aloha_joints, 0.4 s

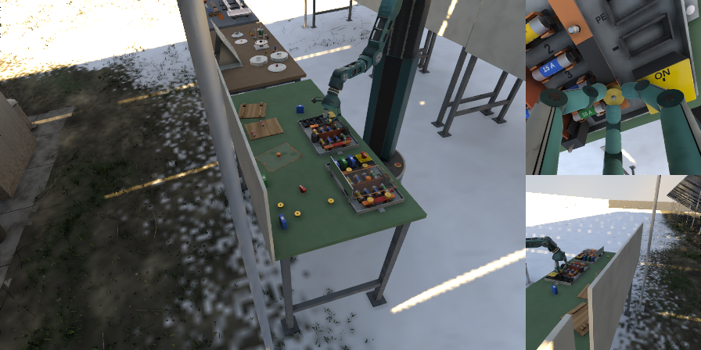R joints 6 16 78 6 -54 171, 539 -40 901, 0 1 -100, -100 -2 0, 18, tips 0 -18 151, 16 9 151, -13 7 150. Torso joints 834. Base. Camera 1783 745 1890, -48 -54 -69, -68 72 -9
[0.111, 0.280, 1.354, 0.111, -0.948, 2.980, 0.12, 0.000, -0.018, 0.151, 0.016, 0.009, 0.151, -0.013, 0.007, 0.150, 0.834, 0.000, 0.000, 0.000]

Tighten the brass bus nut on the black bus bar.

[0.108, 0.280, 1.355, 0.091, -0.947, 2.994, 0.04, 0.000, -0.019, 0.151, 0.017, 0.009, 0.151, -0.012, 0.008, 0.150, 0.835, 0.000, 0.000, 0.000]
